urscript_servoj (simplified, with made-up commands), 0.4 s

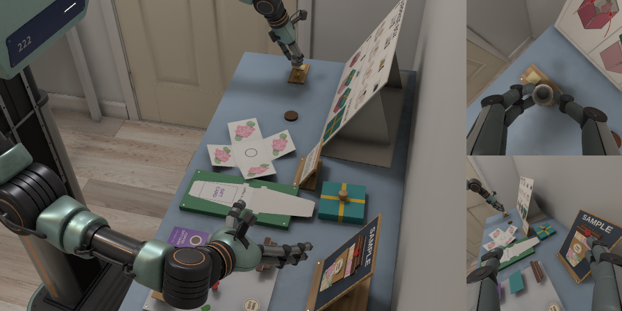R joints 30 9 62 71 -83 14, 621 -108 993, 20 88 -44, 95 -29 -13, 126, tips 0 -75 146, 12 74 147, -12 74 147. L joints -13 53 78 40 -54 136, 397 636 833, 24 27 -93, 75 -66 0, 24, tips 0 20 146, 12 -22 147, -12 -21 146. Torso joints 820. Base. Camera 873 -691 1795, -34 63 -69, 91 42 -6
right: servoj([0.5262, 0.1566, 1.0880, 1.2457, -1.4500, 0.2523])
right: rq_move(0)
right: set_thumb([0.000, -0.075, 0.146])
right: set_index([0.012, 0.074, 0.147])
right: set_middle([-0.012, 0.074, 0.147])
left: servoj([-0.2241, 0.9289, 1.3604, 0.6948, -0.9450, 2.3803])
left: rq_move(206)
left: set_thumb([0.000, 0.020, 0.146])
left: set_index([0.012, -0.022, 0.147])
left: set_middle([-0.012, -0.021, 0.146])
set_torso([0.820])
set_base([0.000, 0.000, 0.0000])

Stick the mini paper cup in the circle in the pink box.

right: servoj([0.5269, 0.1563, 1.0871, 1.2446, -1.4497, 0.2525])
left: servoj([-0.3682, 0.8996, 1.7004, 0.5655, -1.0281, 2.4505])
left: rq_move(235)
left: set_thumb([0.000, 0.014, 0.144])
left: set_index([0.012, -0.017, 0.146])
left: set_middle([-0.012, -0.016, 0.145])
set_base([0.000, 0.000, -0.0001])
